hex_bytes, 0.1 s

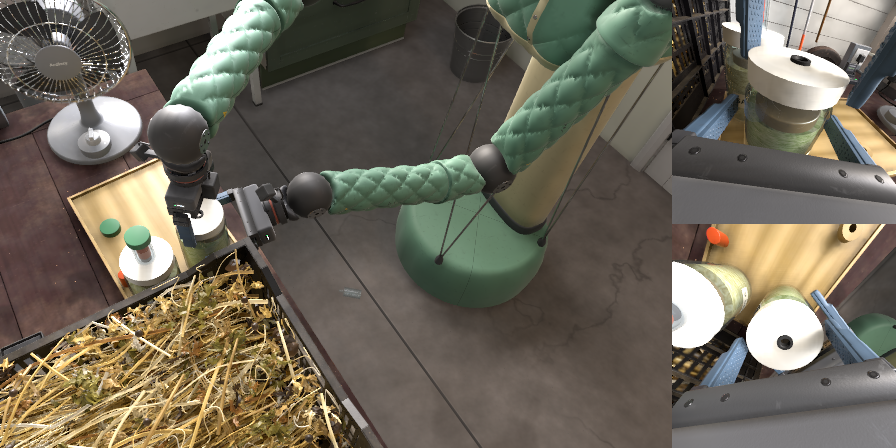R -195 828 577, 0 100 0, 14 0 99, 100. L -189 888 579, -92 18 -34, -34 1 94, 110. Base. Camera 1771, 5 82 57, 100 -6 0

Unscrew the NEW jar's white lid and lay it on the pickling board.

7F880380180080080053F8008008008008008004AA800800800
